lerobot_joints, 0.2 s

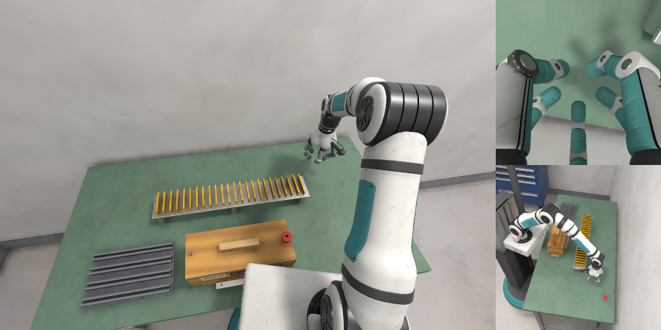R joints 2 41 89 0 51 -71, 655 -22 113, -1 0 -100, 36 93 0, 42, tips 0 -29 146, 27 -9 146, 17 24 147, -17 24 146, -27 -9 146. Torso joints 667. Base. Camera 18 195 826, 61 7 -79, 12 -99 0
{"j1.pos": 2.2, "j2.pos": 41.0, "j3.pos": 88.9, "j4.pos": 0.1, "j5.pos": 50.6, "j6.pos": -71.4, "grip.pos": 27, "thumb_x.pos": 0.0, "thumb_y.pos": -28.7, "thumb_z.pos": 146.1, "index_x.pos": 27.4, "index_y.pos": -9.3, "index_z.pos": 146.1, "middle_x.pos": 17.0, "middle_y.pos": 23.5, "middle_z.pos": 146.7, "ring_x.pos": -17.1, "ring_y.pos": 23.7, "ring_z.pos": 146.2, "little_x.pos": -27.2, "little_y.pos": -9.1, "little_z.pos": 146.3, "t1.pos": 666.9, "forward.pos": 0.0, "left.pos": 0.0, "turn_left.pos": 0.0}

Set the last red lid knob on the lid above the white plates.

{"j1.pos": 3.5, "j2.pos": 45.8, "j3.pos": 81.9, "j4.pos": 0.1, "j5.pos": 52.3, "j6.pos": -90.2, "grip.pos": 27, "thumb_x.pos": 0.0, "thumb_y.pos": -28.8, "thumb_z.pos": 146.1, "index_x.pos": 27.5, "index_y.pos": -9.2, "index_z.pos": 146.1, "middle_x.pos": 17.6, "middle_y.pos": 23.5, "middle_z.pos": 146.9, "ring_x.pos": -17.2, "ring_y.pos": 23.7, "ring_z.pos": 146.2, "little_x.pos": -27.3, "little_y.pos": -9.2, "little_z.pos": 146.3, "t1.pos": 666.9, "forward.pos": -0.2, "left.pos": 0.0, "turn_left.pos": 0.0}
